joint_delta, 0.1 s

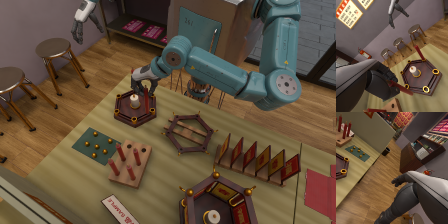R joints 19 104 -24 133 63 -47 53, 400 -380 1035, 0 0 -100, 100 0 0, 96, tips 15 -12 123, 24 105 124, 6 106 125. L joints 72 31 -68 107 68 -68 8, 464 29 1012, 0 0 -100, -46 89 0, 10, tips 15 -33 124, 24 -58 125, 7 -58 125. Torso joints 342. Base. Camera 762 377 1500, -47 -38 -80, -66 75 3

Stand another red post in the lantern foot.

R500500499500500501500500i500500500m500500500 L493466483573442469606490t500497499i500502499m500501500 B500500500
